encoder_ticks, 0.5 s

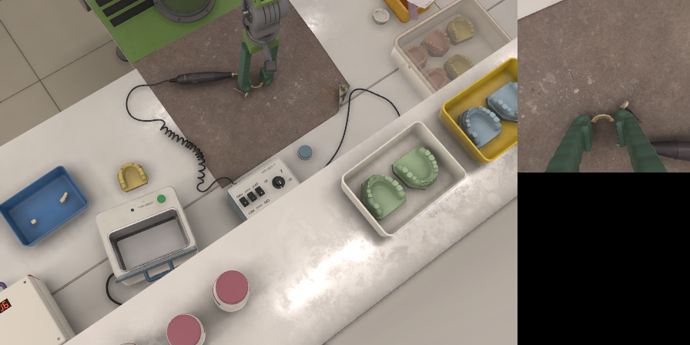R joints 10 55 120 0 5 5, 501 -72 22, 0 0 -100, -25 -97 0, 33. Torso joints 92. Camera 1013 -530 1356, -22 23 -95, 58 81 6
2156,2678,3411,2049,2103,2103,33,92

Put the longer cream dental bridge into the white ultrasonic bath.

2176,2626,3423,2048,2134,2085,31,92
